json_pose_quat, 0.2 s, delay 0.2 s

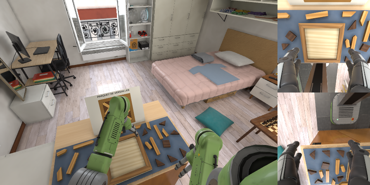R 278 -368 166, 0 0 -100, 0 100 0, 126, tips 18 -74 147, 18 74 147, -18 74 147, -18 -74 147. L 527 -76 217, 0 0 -100, 0 -100 0, 126, tips 18 74 147, 18 -74 147, -18 -74 147, -18 74 147. Base. Head -19 40. Camera 119 -30 879, 73 -24 -64, -32 -95 0
{"right": {"position": [0.278, -0.368, 0.166], "rotation": [0.002, 0.000, -1.000, -0.001], "gripper": 0.126, "thumb": [0.018, -0.074, 0.147], "index": [0.018, 0.074, 0.147], "middle": [-0.018, 0.074, 0.147], "ring": [-0.018, -0.074, 0.147]}, "left": {"position": [0.527, -0.076, 0.217], "rotation": [0.001, -1.000, 0.000, 0.002], "gripper": 0.126, "thumb": [0.018, 0.074, 0.147], "index": [0.018, -0.074, 0.147], "middle": [-0.018, -0.074, 0.147], "ring": [-0.018, 0.074, 0.147]}, "base": [0.000, 0.000, 0.000], "head": [-0.325, 0.691]}

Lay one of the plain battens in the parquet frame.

{"right": {"position": [0.277, -0.367, 0.167], "rotation": [0.001, 0.000, -1.000, -0.001]}, "left": {"position": [0.525, -0.076, 0.218], "rotation": [0.000, -1.000, 0.000, 0.000]}, "base": [0.050, -0.029, -0.069]}
